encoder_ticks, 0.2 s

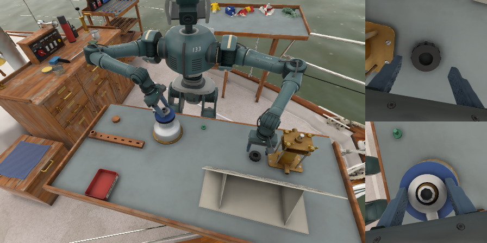R joints 106 40 -100 116 -71 62 -18, 387 -44 1069, 0 42 -91, 100 0 0, 59. L joints 98 72 -110 95 -89 78 22, 443 426 948, 0 1 -100, 0 -100 -1, 74. Torso joints 436. Base. Camera 997 249 1724, -63 -21 -75, -26 96 -5
3256,2506,916,3373,1239,2753,1848,59,3162,2863,798,3124,1038,2935,2300,74,436,0,0,2048

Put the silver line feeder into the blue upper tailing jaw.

3250,2506,912,3375,1230,2747,1850,51,3162,2864,798,3124,1038,2935,2300,74,436,0,0,2048
